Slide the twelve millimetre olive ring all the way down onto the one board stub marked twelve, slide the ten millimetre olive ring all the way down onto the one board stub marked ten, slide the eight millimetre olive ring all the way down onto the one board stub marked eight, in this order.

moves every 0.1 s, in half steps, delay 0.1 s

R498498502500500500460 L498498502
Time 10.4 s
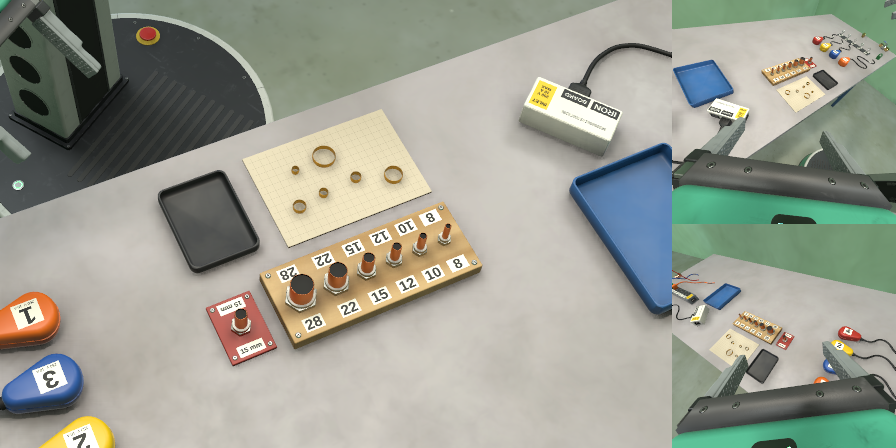C559 R450719412570561463457495410110e343749442 L567736511472561426405494531110e557763618

R503500504500500500460
R511504504500500502460
R532512507503500506460
R556524509506500509460
R575534513506500511475
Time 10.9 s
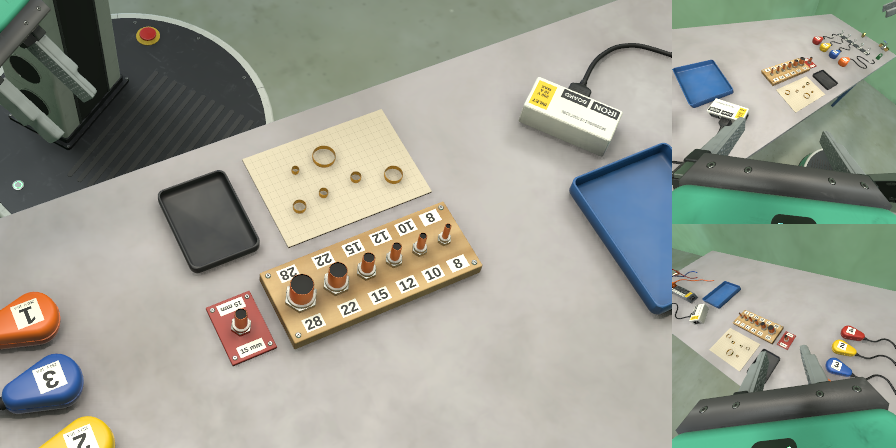C559 R454721412568564464457496410036e344747440 L566736511472561426405494531110e557763618

R586542518506500513500
R591544521506500513500
R591546523508500513500
R587546523508500513500
R586546526508500513500
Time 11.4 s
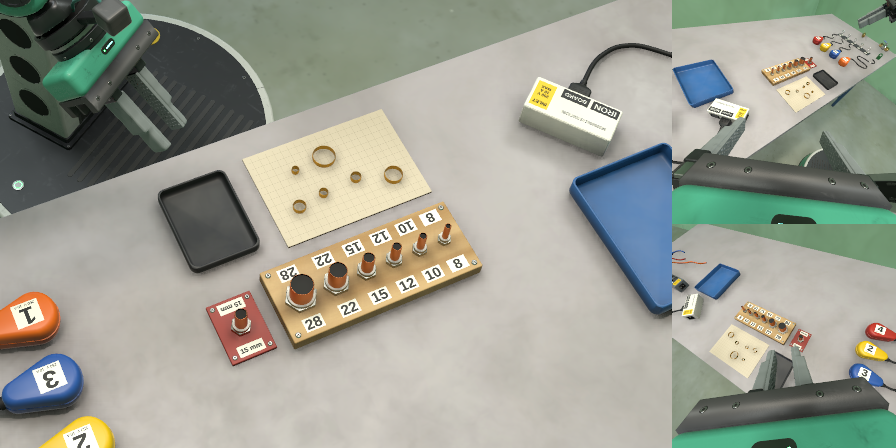C559 R475732415561573468457497410022e355725421 L567736511472561426405494531110e557763618

R586548530508500513500
R585550534509500515500
R583552536507500515500
R582554539506500513500e640390474
R578556541508500513500e646402487
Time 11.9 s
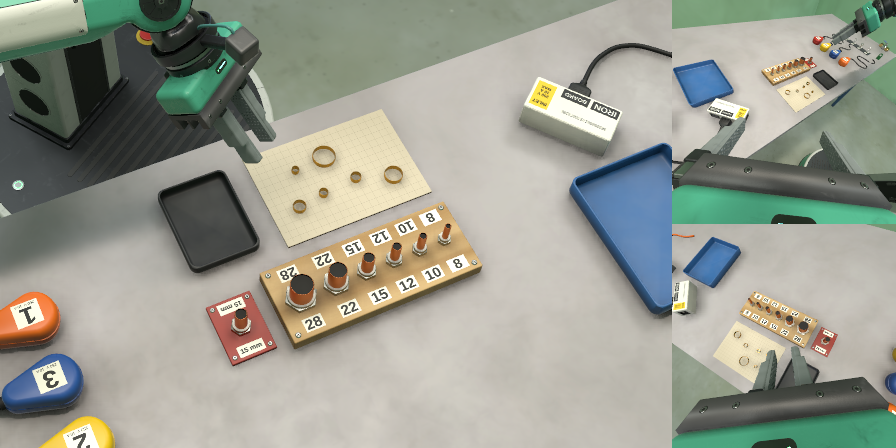C559 R501748423550583474457497410022e382694406 L567736511472561426405494531110e557763618

R574556542508500513500e648410501
R569560547508500513500e653418514
R567564549509500515500e656442524
R559566549508500513500e638476523
R551570550508500513500e623504519
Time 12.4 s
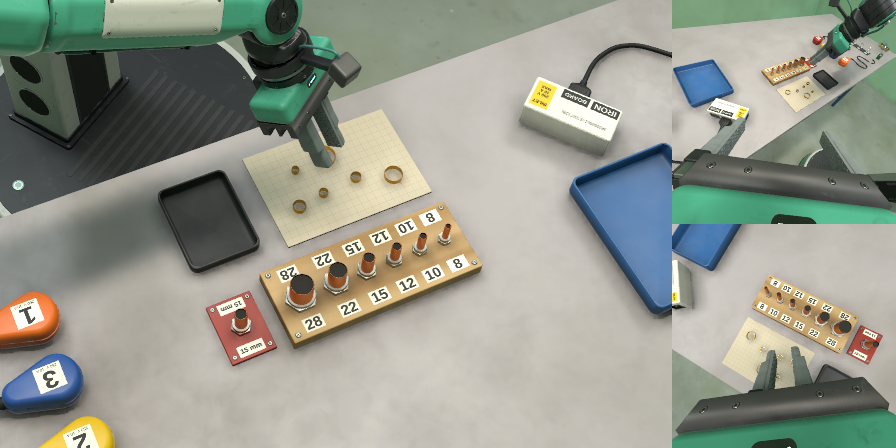C559 R520764435538590481457499410022e420672406 L567736511472561426405494531110e557763618

R536568544508500511500
R521566539506500509500
R509554529503500506500
R501540520
R498524511
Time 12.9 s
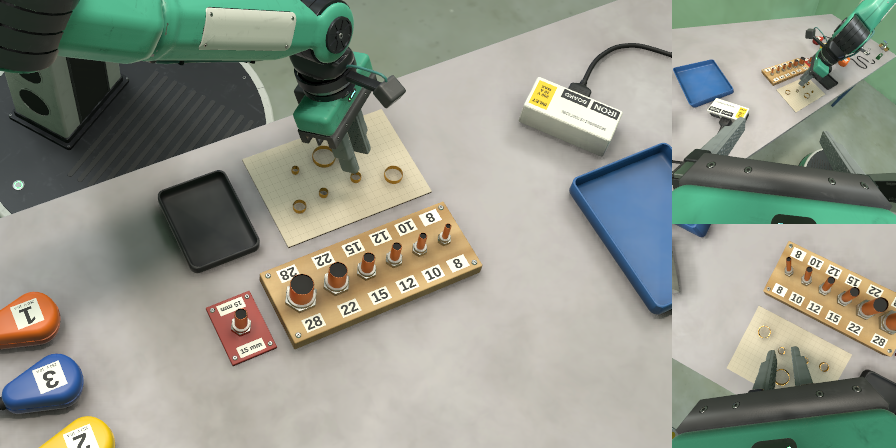C559 R527781445531594485457500410022e445676410 L567736511472561426405494531110e557763618

R497512507
hold
hold
R498498500
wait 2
R496498503
hold
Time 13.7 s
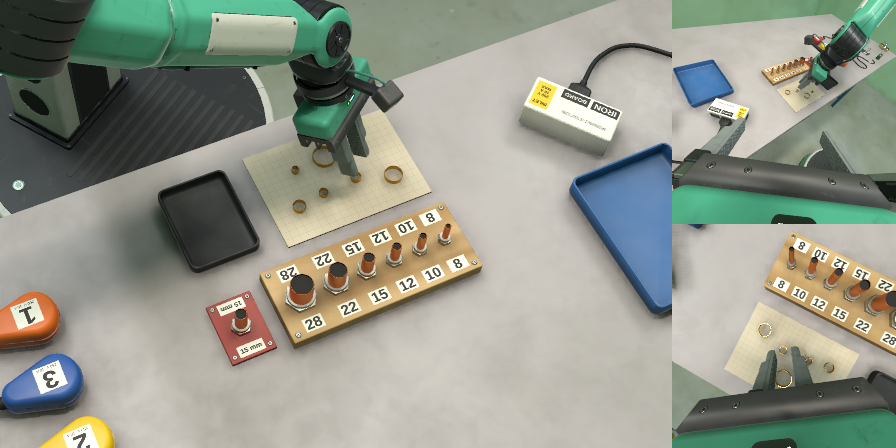C559 R527784446531594485457500410022e447678410 L567736511472561426405494531110e557763618

hold
hold
R500502500
R504508501
R506520501e526504510
R508528501e538494518
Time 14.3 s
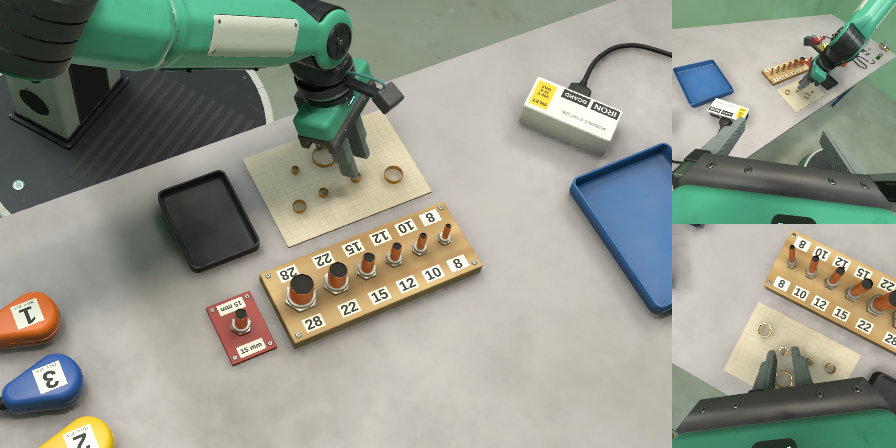C559 R528785446531594485457500410022e447678410 L567736511472561426405494531110e557763618

R506530499e536492518
R502524502e529496515
R498514502e520498511
Re511498506
R498500500
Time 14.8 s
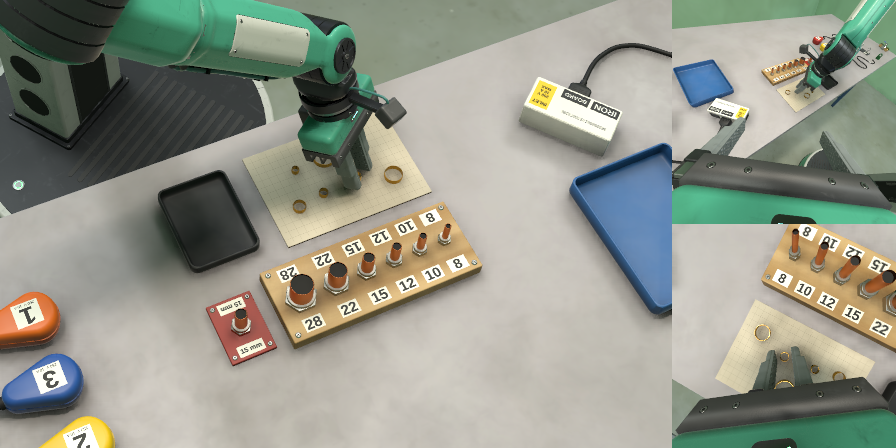C559 R529792446531594485457500410022e454677414 L567736511472561426405494531110e557763618

hold
hold
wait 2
R500500502
hold
hold
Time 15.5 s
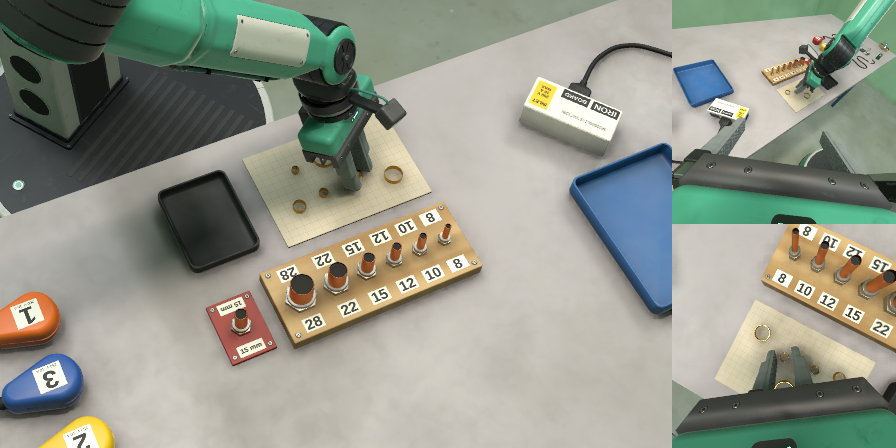C559 R529792446531594485457500410022e455677414 L567736511472561426405494531110e557763618

hold
R498498500500500500497
R498498500500500500496
R498498500500500500497
hold
R498498500500500500497
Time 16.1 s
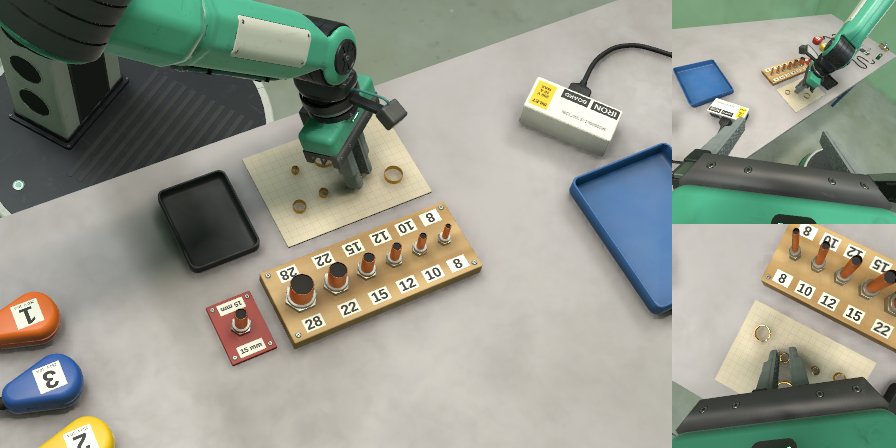C559 R529792446531594485457500410016e455677414 L567736511472561426405494531110e557763618

hold
hold
R498500502
R496502503e509500505
R496502501e509500505
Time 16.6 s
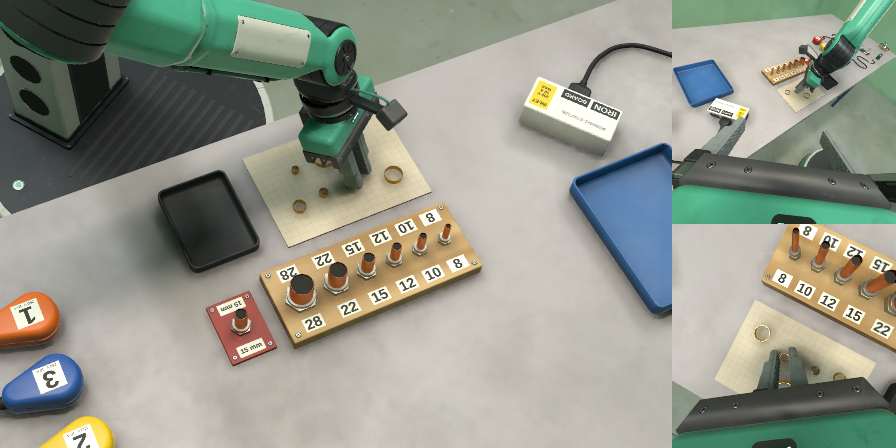C559 R529792446531594485457500410014e455677414 L567736511472561426405494531110e557763618

R498500500e504502501
Re504502501
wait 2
R498500500
hold
R496500501
hold
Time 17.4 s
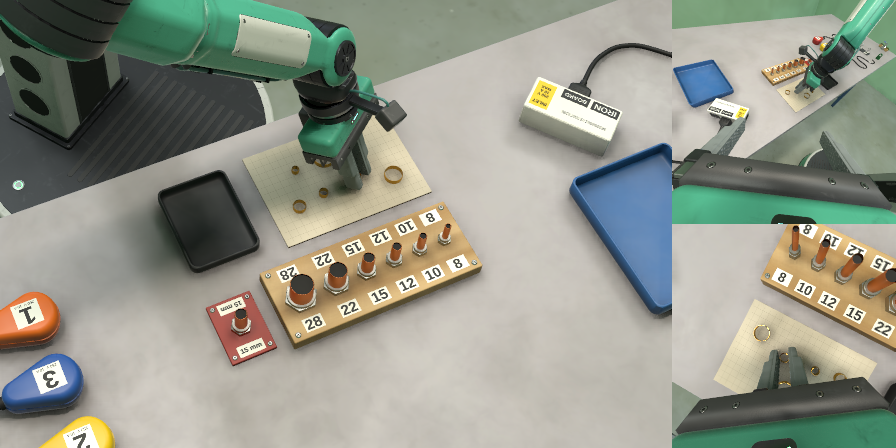C559 R529793446531594485457500410014e456677414 L567736511472561426405494531110e557763618

hold
R498500500
R498500500500500500493
R500494500500500500493
R502484500500502500493
R503458493500506498500
R505434483500510498500
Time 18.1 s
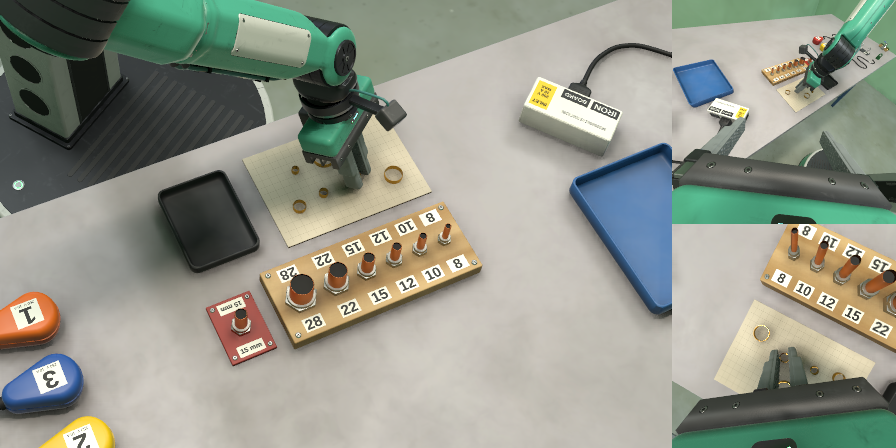C559 R529792445531594485457500410014e455676414 L567736511472561426405494531110e557763618

R512426461500514500500
R518432442500518502500
R524448425500520500500
R526464416500520500500
R526484416500520500500
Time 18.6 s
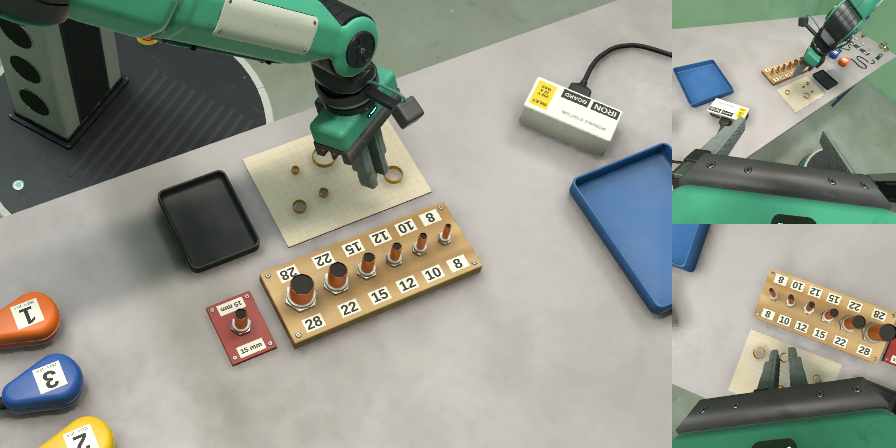C559 R533776434529594481445500416013e448667415 L567736512472561426405494531110e557763618

R524496425498518500500
R518510440498514500500
R513518457498508498500
R506522477500504498500
R502518489
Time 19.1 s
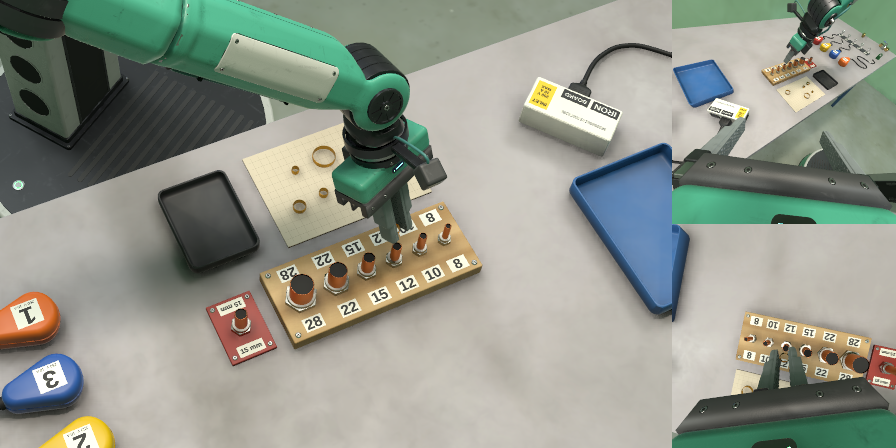C559 R539776416525594478434500425013e448670414 L567736511472561426405494531110e557763618

R500510498
R500504500
hold
R498498502
hold
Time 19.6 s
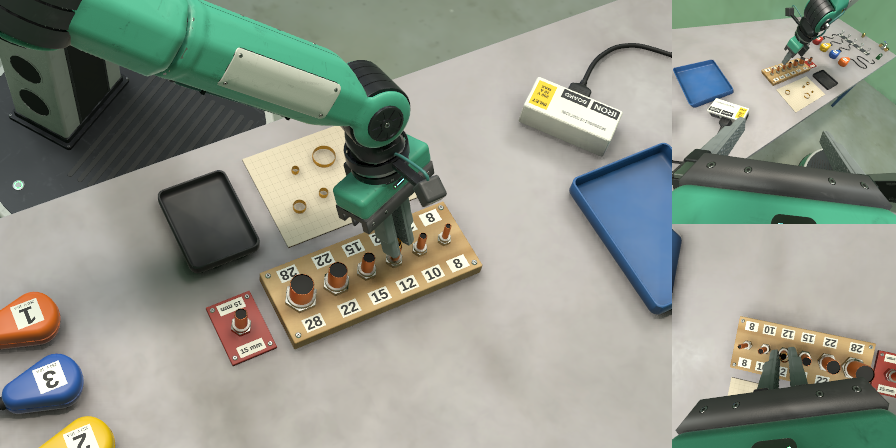C559 R540779414526594478434500425013e449672413 L567736511472561426405494531110e557763618

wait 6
R498498502
hold
hold
R501498504
hold
R503498504
hold
R498500502
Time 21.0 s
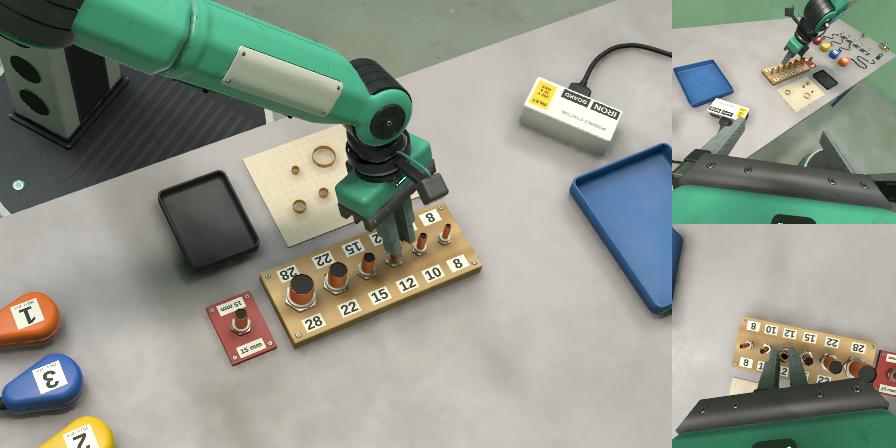C559 R540779415526594477434500425013e450672414 L567736511472561426405494531110e557763618

hold
R498502502
R498502502
R498502502
R498502500
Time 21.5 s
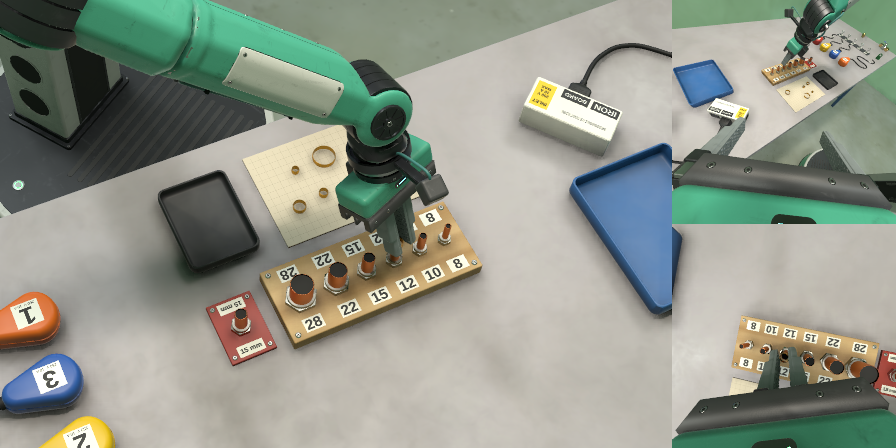C559 R540780415526594477434500425013e450672414 L567736511472561426405494531110e557763618

R498504500
R498504500
R498506502
R498508502
R496508503
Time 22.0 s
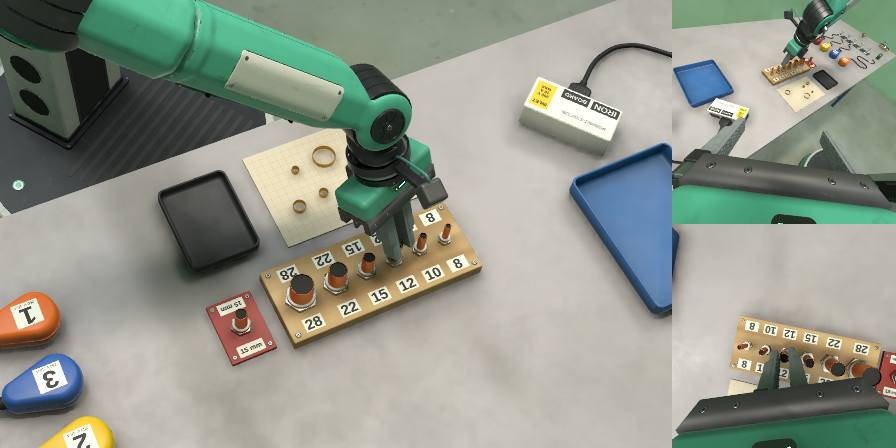C559 R540781414526594477434500425013e451673414 L567736511472561426405494531110e557763618

R496510503
R496510503
R498510502
R498510502
R498510502e508514499
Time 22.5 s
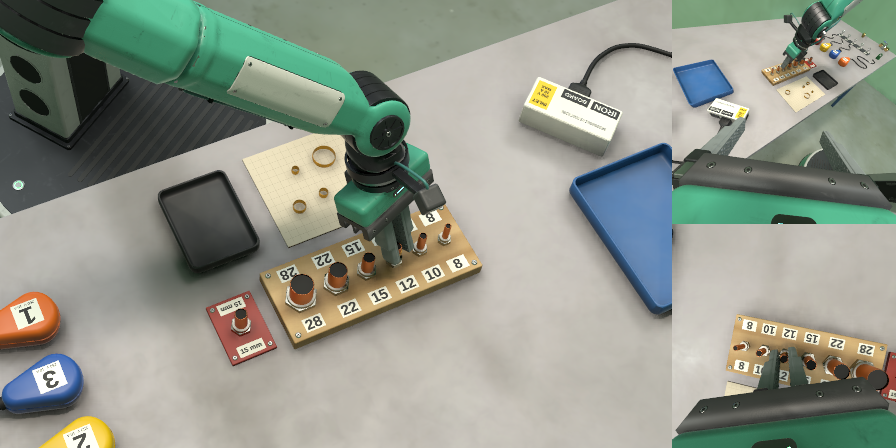C559 R540784415526594477434500425013e452674414 L567736511472561426405494531110e557763618

R498508502e506516497
R498506502
hold
R498500502
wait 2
R498498502500500500510
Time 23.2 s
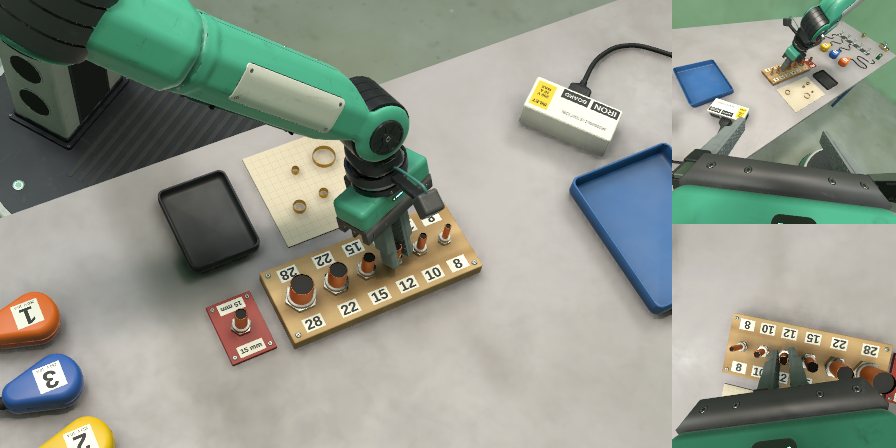C559 R540786415526594477434500425013e453676413 L567736511472561426405494531110e557763618

R498498502500500500508
hold
hold
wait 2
R498490502
R496476503
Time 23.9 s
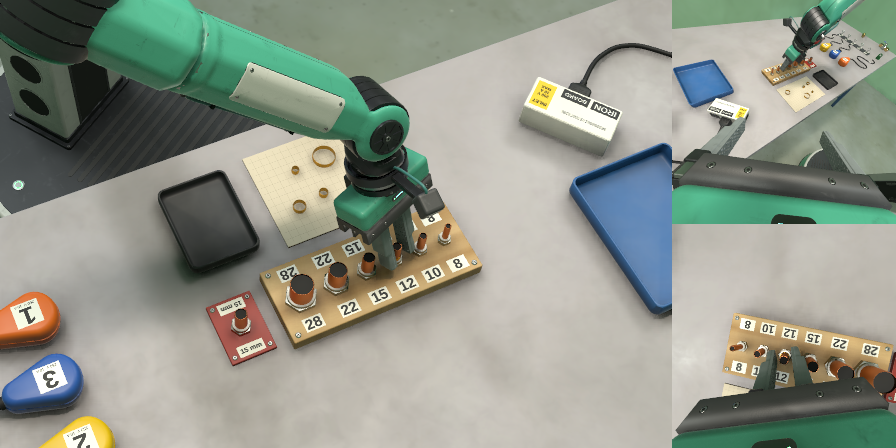C559 R540786415526594477434500425021e453676413 L567736511472561426405494531110e557763618

R488450512
R477430528500496500500
R456436552500490500500
R436458574500484500500e455468498
R427492584500482500500e465482496
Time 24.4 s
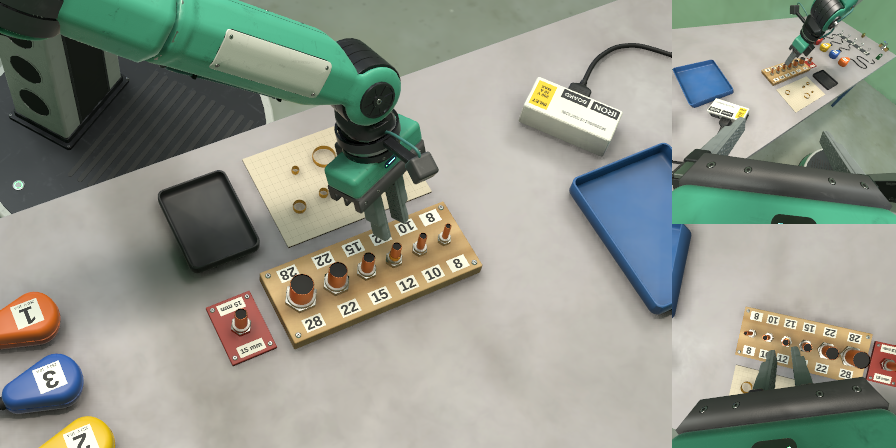C559 R536774420527594478436500423021e446668414 L567736511472561426405494531110e557763618

R429518581500482502500e481498493
R441540567500484502500
R458550548500486500500
R475548529
R486540515500496500500
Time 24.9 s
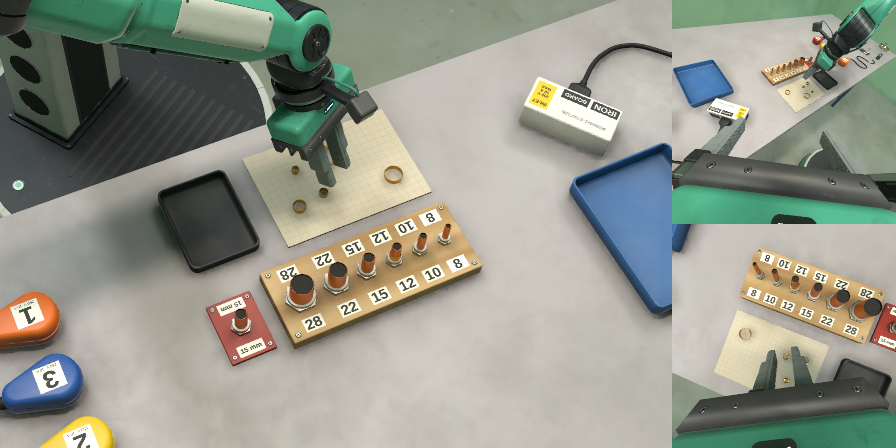C559 R520780438530594482448500414021e440668412 L567736511472561426405494531110e557763618

R495524505
R498510502
R498502502
hold
R498498500
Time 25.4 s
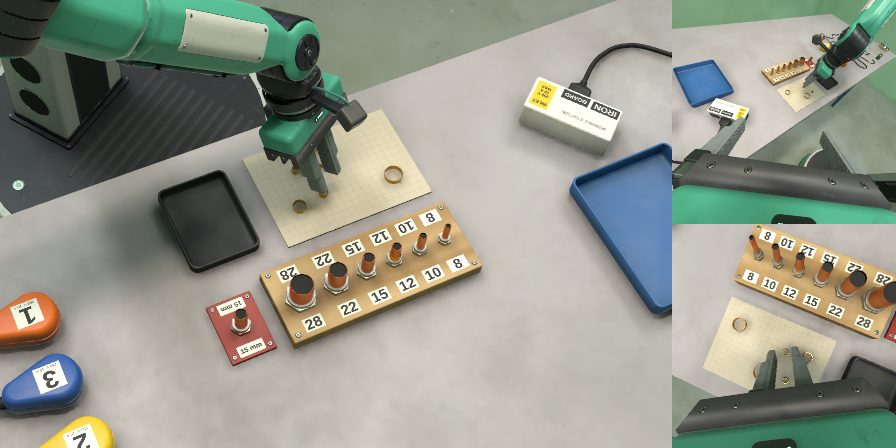C559 R518786440530594482450500414021e443672411 L567736511472561426405494531110e557763618

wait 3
R500502500
R502508498
R502516498
R502522498
R502524498
